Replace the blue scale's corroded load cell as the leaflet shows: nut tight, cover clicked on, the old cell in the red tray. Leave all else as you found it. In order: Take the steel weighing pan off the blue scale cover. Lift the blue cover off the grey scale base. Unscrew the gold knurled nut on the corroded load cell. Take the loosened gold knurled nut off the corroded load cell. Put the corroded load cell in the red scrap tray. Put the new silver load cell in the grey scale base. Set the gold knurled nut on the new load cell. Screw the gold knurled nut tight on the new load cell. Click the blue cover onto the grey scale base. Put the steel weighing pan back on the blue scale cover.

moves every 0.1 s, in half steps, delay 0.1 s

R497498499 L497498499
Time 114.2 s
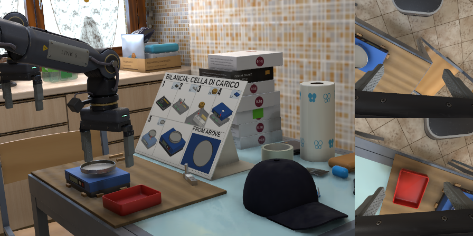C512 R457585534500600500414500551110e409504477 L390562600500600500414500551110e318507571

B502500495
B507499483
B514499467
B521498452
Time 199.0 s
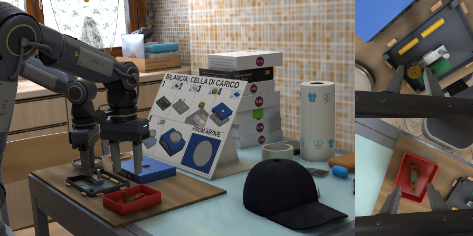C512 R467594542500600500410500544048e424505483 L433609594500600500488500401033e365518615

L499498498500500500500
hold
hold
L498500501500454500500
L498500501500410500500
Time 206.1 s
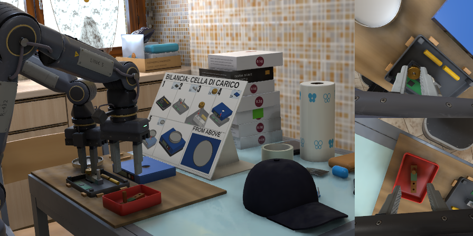C512 R467594542500600500410500544048e424506483 L433609594500600500585500448022e365513607

L498500501500614500500
L498500501500614500500
L498500501500612500500
L498500501500604500515e502512518
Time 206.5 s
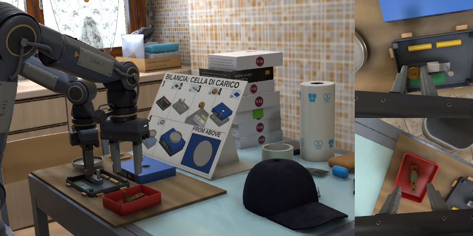C512 R467594542500600500410500544048e424506483 L433609594500600500520500402022e365517613

L498500501502570499511
L498500501502528499500
L498500501500508500500
hold
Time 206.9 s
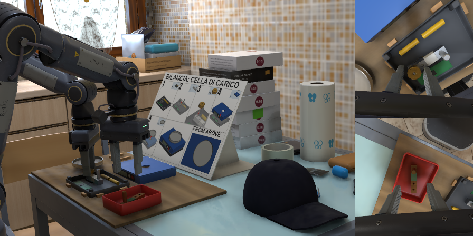C512 R467594542500600500410500544048e424506483 L433609594500600500487500401035e365517614

hold
hold
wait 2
L499498498500454500500
L499498498500408500500
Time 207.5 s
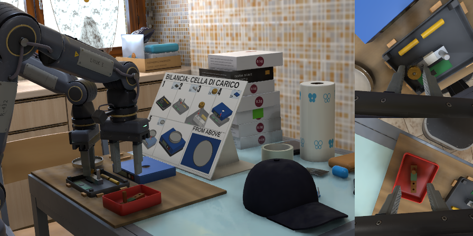C512 R467594542500600500410500544048e424506483 L433609594500600500509500400033e365517613

L499498498500388500500
L497500499500388500500
L497500499500390500500
L497498499500386500500
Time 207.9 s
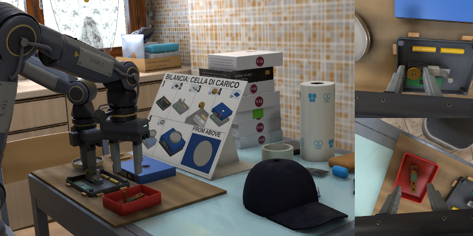C512 R467594542500600500410500544048e424506483 L433609594500600500571500430033e365514608

L500498500500388500500
L500498500502388499500
L497498499502388499500
L497498499500386500500
